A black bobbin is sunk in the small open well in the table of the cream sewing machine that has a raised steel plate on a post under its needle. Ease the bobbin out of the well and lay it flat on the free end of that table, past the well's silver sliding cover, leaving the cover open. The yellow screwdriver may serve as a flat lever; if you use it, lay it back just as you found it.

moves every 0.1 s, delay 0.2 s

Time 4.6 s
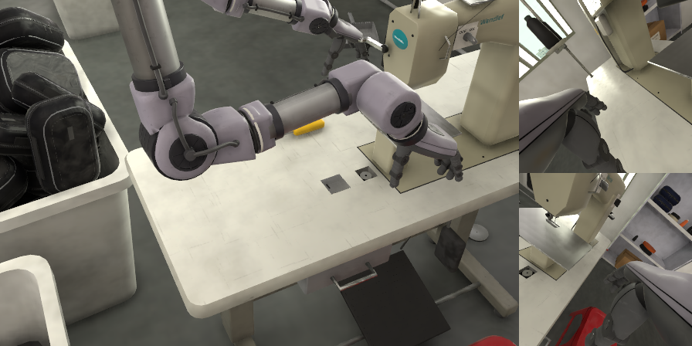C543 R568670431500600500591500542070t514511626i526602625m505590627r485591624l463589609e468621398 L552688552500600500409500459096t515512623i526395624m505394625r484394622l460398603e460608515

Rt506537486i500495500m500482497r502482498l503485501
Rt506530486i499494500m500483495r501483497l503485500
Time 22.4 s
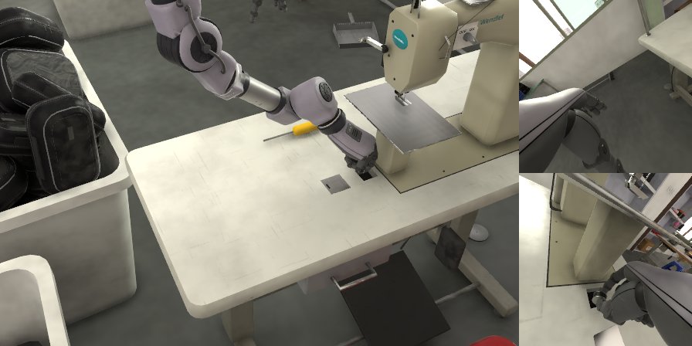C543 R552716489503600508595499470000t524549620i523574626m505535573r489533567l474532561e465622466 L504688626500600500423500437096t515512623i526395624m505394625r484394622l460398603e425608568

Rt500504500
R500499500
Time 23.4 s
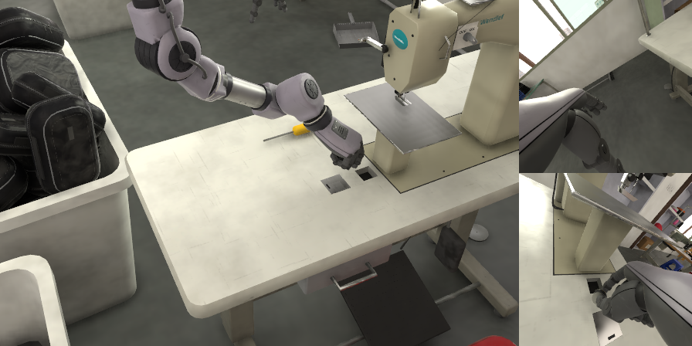C543 R540713487498600509595505469000t525552619i523575627m505535573r489533567l474532561e454623460 L504688626500600500423500437096t515512623i526395624m505394625r484394622l460398603e425608568

R466497486503501517500
R466497485503500518500
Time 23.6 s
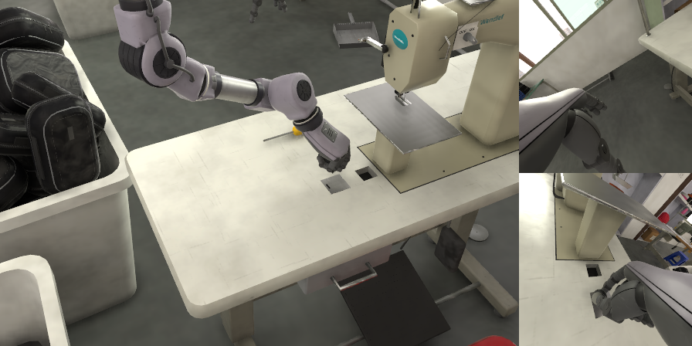C543 R531712483486598511593517468000t525552619i523575627m505535573r489533567l474532561e450623455 L504688626500600500423500437096t515512623i526395624m505394625r484394622l460398603e425608568

R467498486503500517500
R473501488502501515500
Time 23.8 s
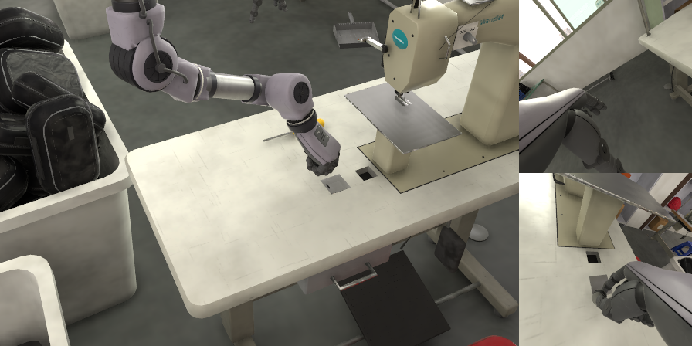C543 R525712481476596513591527468000t525552619i523575627m505535573r489533567l474532561e448622453 L504688626500600500423500437096t515512623i526395624m505394625r484394622l460398603e425608568

R481506491501501511500
R491510496501500506500
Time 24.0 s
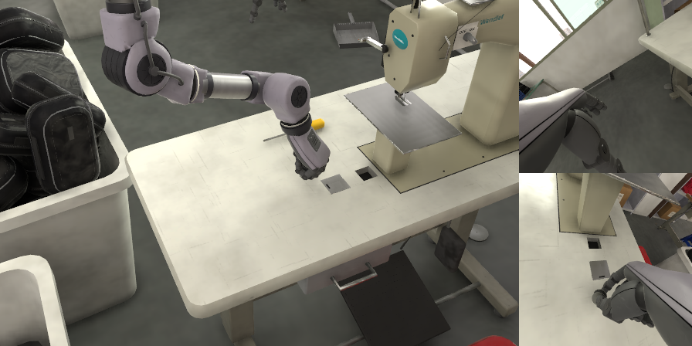C543 R516712478463591515586540468000t525552619i523575627m505535573r489533567l474532561e446621447 L504688626500600500423500437096t515512623i526395624m505394625r484394622l460398603e425608568

R496511498
R499508499500500501500
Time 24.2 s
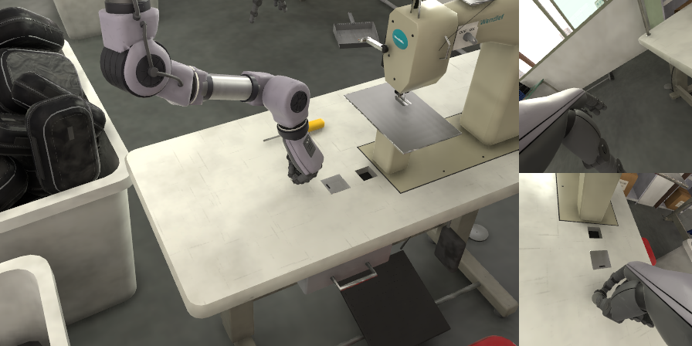C543 R514714477458589516584545469000t525552619i523575627m505535573r489533567l474532561e447621447 L504688626500600500423500437096t515512623i526395624m505394625r484394622l460398603e425608568

R501505500
R501503500
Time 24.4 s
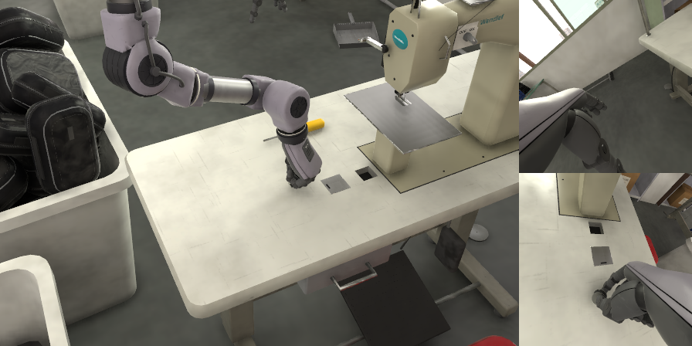C543 R513716477458589516583545469000t525552619i523575627m505535573r489533567l474532561e447621447 L504688626500600500423500437096t515512623i526395624m505394625r484394622l460398603e425608568

R500502500
hold
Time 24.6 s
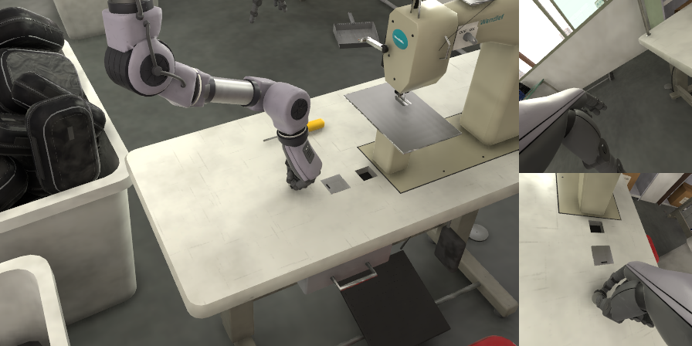C543 R514716477458589516583545469000t525552619i523575627m505535573r489533567l474532561e448621448 L504688626500600500423500437096t515512623i526395624m505394625r484394622l460398603e425608568

hold
hold
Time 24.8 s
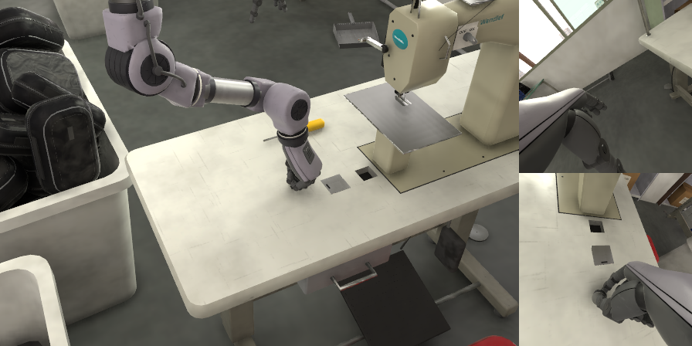C543 R513717477458589516583545469000t525553619i523575627m505535573r489533567l474532561e448621448 L504688626500600500423500437096t515512623i526395624m505394625r484394622l460398603e425608568

hold
Rt500490504i500505500
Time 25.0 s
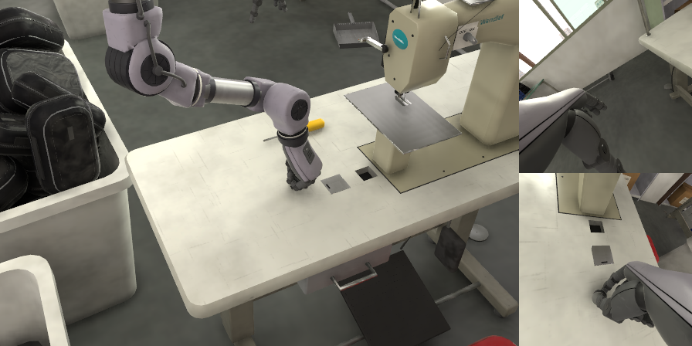C543 R513717477458589516583545469000t525553619i523575627m505535573r489533567l474532561e448621448 L504688626500600500423500437096t515512623i526395624m505394625r484394622l460398603e425608568

Rt503491503
Rt503490503i501506500
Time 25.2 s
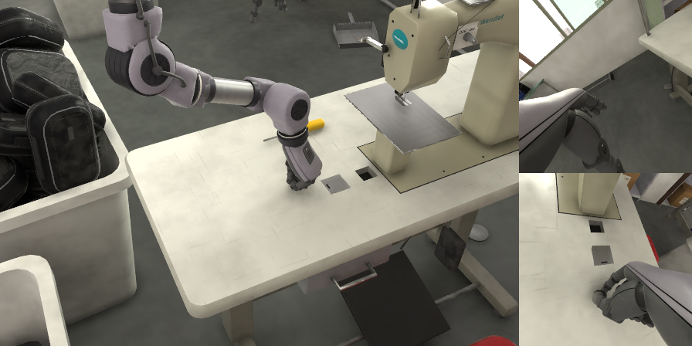C543 R513717477458589516583545469000t525552619i523576627m505535573r489533567l474532561e448621448 L504688626500600500423500437096t515512623i526395624m505394625r484394622l460398603e425608568

Rt503490503
Rt500490503
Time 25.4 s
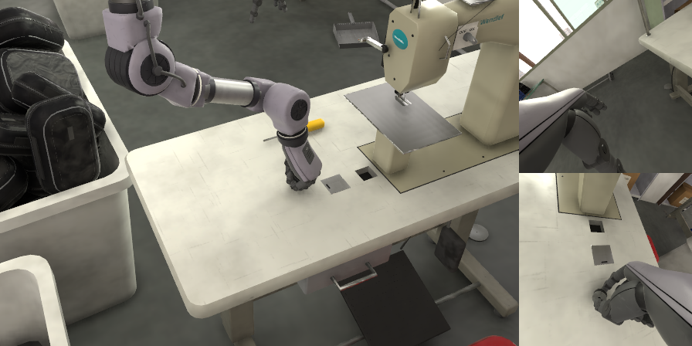C543 R513717477458589516583545469000t527544622i523579627m505535573r489533567l474532561e448621448 L504688626500600500423500437096t515512623i526395624m505394625r484394622l460398603e425608568

Rt499491502
Rt498493501
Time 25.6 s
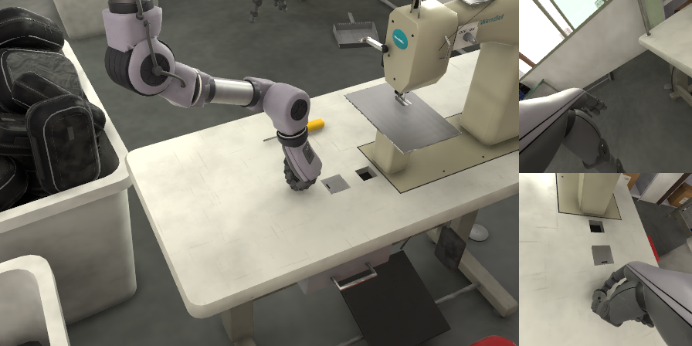C543 R513717477458589516583545469004t528538624i523579627m505535573r489533567l474532561e448621448 L504688626500600500423500437096t515512623i526395624m505394625r484394622l460398603e425608568

Rt499494500i500503499
Rt499494500i500502499
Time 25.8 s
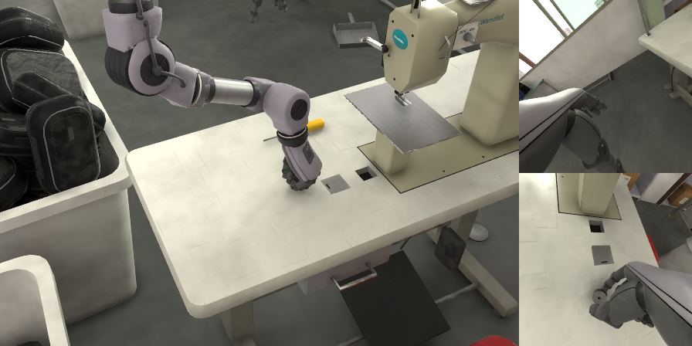C543 R513717477458589516583545469009t527534624i523579627m505535573r489533567l474532561e448621448 L504688626500600500423500437096t515512623i526395624m505394625r484394622l460398603e425608568

Rt499494500i500503500
Rt499493500i500504500
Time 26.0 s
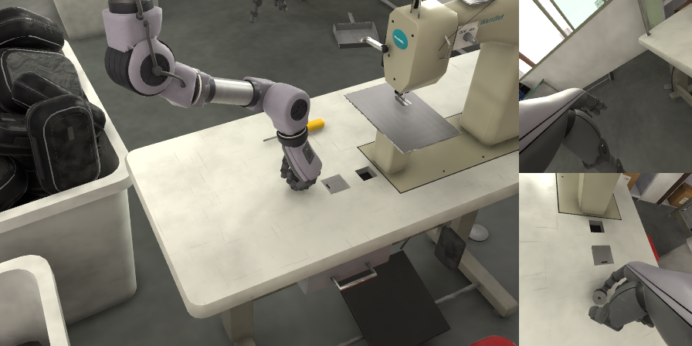C543 R513717477458589516583545469012t527530624i523580626m505535573r489533567l474532561e448621448 L504688626500600500423500437096t515512623i526395624m505394625r484394622l460398603e425608568

Rt499493500i500502500
Rt499487500i500504501
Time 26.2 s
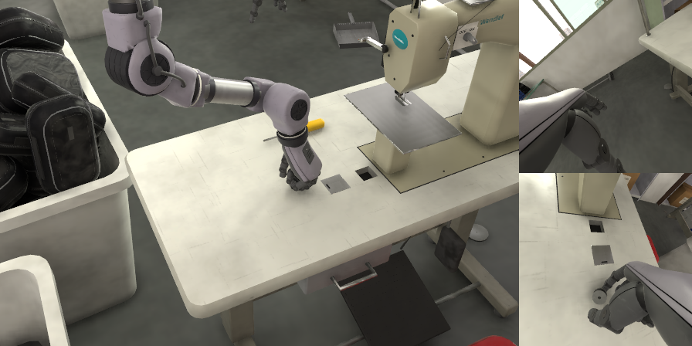C543 R513717477458589516583545469016t526526625i523580626m505535573r489533567l474532561e448621448 L504688626500600500423500437096t515512623i526395624m505394625r484394622l460398603e425608568

R502501499t499489500i500505501
R505501498i500504501
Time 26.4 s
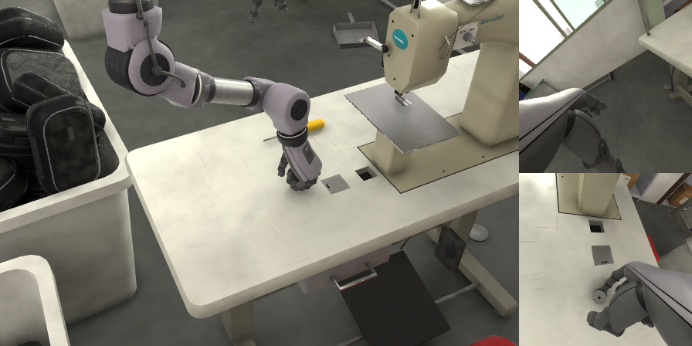C543 R513717477458589516583545469022t526521625i524581626m505535573r489533567l474532561e448621448 L504688626500600500423500437096t515512623i526395624m505394625r484394622l460398603e425608568

R506501497i501507501
R507500497i501509500
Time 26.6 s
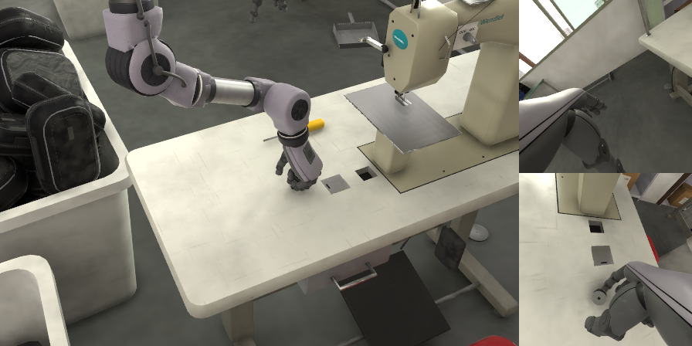C543 R514717476458589516583545469028t525514625i523579627m505535573r489533567l474532561e448621448 L504688626500600500423500437096t515512623i526395624m505394625r484394622l460398603e425608568

R508497497i501511500
R507492497i501511499
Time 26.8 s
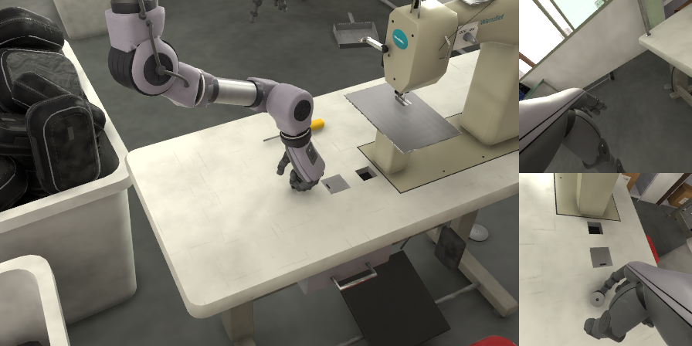C543 R516716476458589516584545469029t525513625i523580627m505535573r489533567l474532561e450621448 L504688626500600500423500437096t515512623i526395624m505394625r484394622l460398603e425608568

R504483496499500497500i501508498
R501478495498500495500t500499500i500499499
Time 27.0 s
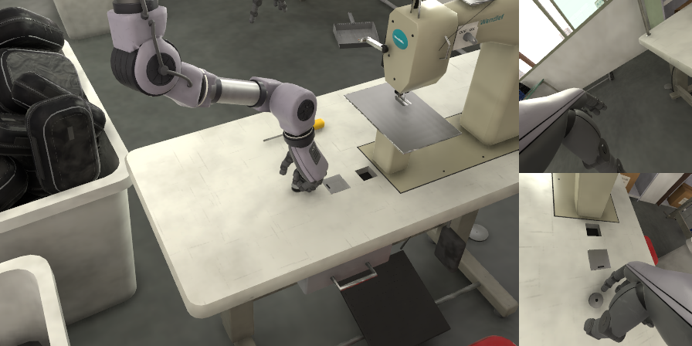C543 R517715475458589516583545469034t525513625i524589627m505535573r489533567l474532561e451621447 L504688626500600500423500437096t515512623i526395624m505394625r484394622l460398603e425608568

R499485496i499494499
Ri499493500
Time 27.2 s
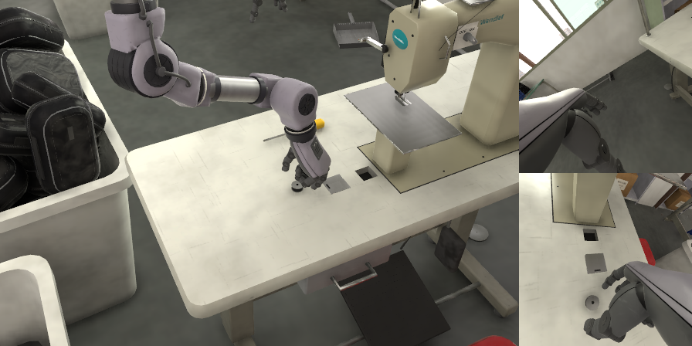C543 R518710474461591515585541468035t525513624i524590626m505535573r489533567l474532561e448620443 L504688626500600500423500437096t515512623i526395624m505394625r484394622l460398603e425608568

hold
R500500500500500500500i500498500
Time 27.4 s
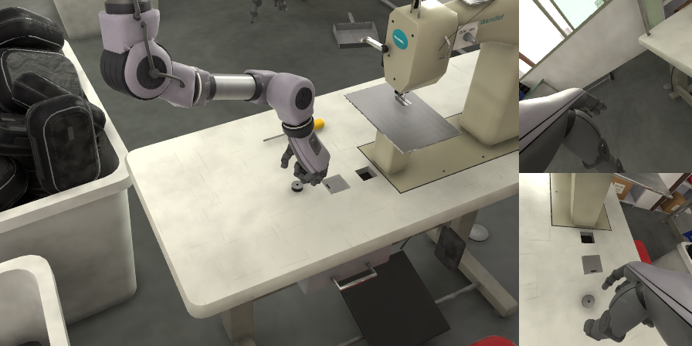C543 R518709474462591515585541468033t525512624i524585626m505535573r489533567l474532561e447619443 L504688626500600500423500437096t515512623i526395624m505394625r484394622l460398603e425608568

R499498499499500499500t490500500i500498500m500504520r500503519l500500514
R498486497498500496500t490496500i500502500m500543551r498539552l497517541
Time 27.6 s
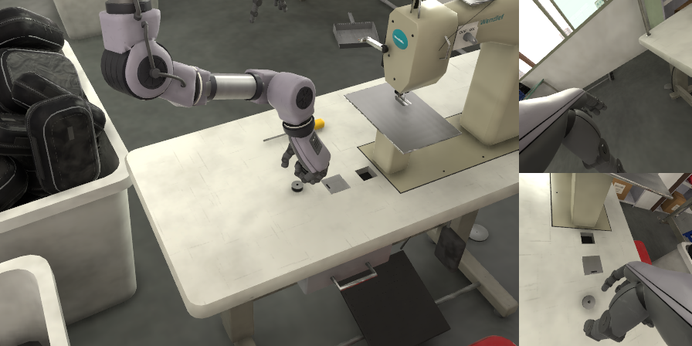C543 R518709474462591515585541468032t525512625i524584626m505535573r489533567l474532561e447619443 L504688626500600500423500437096t515512623i526395624m505394625r484394622l460398603e425608568

R497474494498500493500t492493500i501505500m500546548r496554551l492543548
R496469492497500492500t497490500i501509500m500544529r496549532l488559532
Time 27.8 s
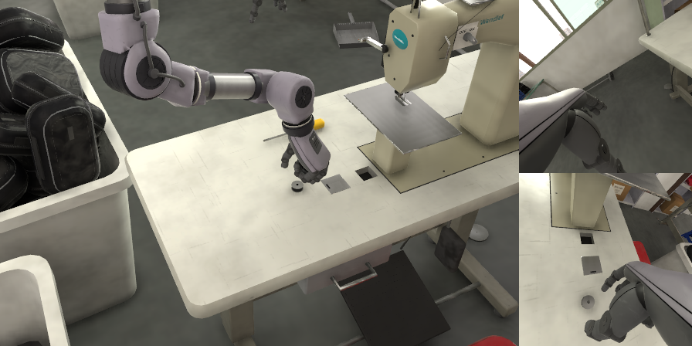C543 R518706473464592513586538467035t518512625i524583626m505540595r490536590l475532577e445619441 L504688627500600500423500437096t515512623i526395624m505394625r484394622l460398603e425608568

R496470493497500492500t499489500i501511500m500523506r497531506
R497483497t500488500i501511500m500522502r498518500l494527495
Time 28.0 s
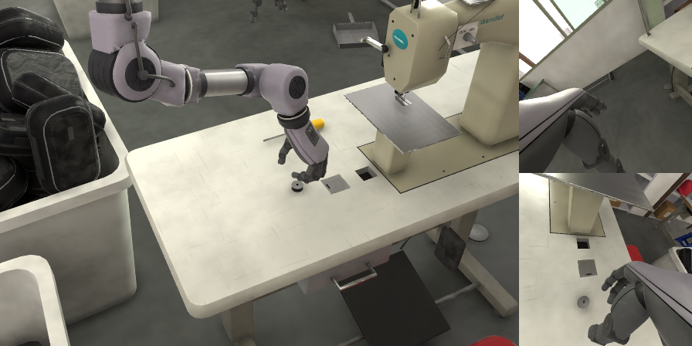C543 R517699471470595511589532466061t515506625i524588626m505578623r486579621l467569611e441617437 L504688626500600500423500437096t515512623i526395624m505394625r484394622l460398603e425608568

R499495499t500488499m500520501r498518500
R500500500500500500500t500489498i501508499m500518500r499516500l497512494
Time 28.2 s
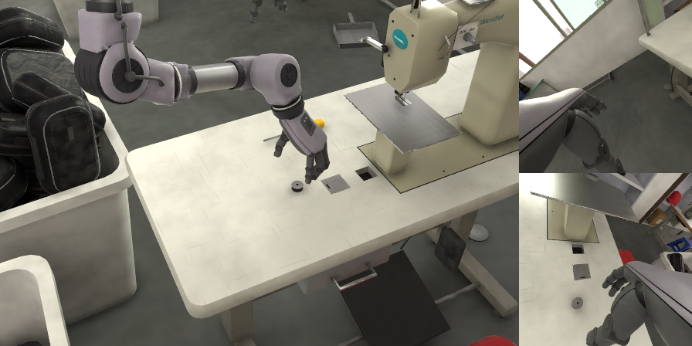C543 R516695470474596510590528466073t515501625i525593626m505585625r486587622l463588609e439616435 L504688626500600500423500437096t515512623i526395624m505394625r484394622l460398603e425608568

R500500500i501507499
hold
